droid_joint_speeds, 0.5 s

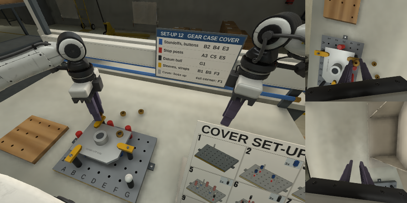R joints 106 22 -99 83 -75 89 -21, 502 -89 169, 0 0 -100, -99 16 0, 27. L joints 67 71 -58 114 87 -102 154, 396 353 117, 0 0 -100, 92 40 0, 27. Torso joints 375. Base. Camera 148 31 501, 69 27 -67, 37 -93 0

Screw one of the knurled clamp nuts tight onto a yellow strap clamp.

[0.00, 0.00, 0.00, 0.00, 0.00, 0.00, 0.00, 0.79, -0.03, 0.01, -0.01, 0.00, -0.02, 0.04, -0.01, 1.00, 0.000, 0.000, 0.000, 0.000]
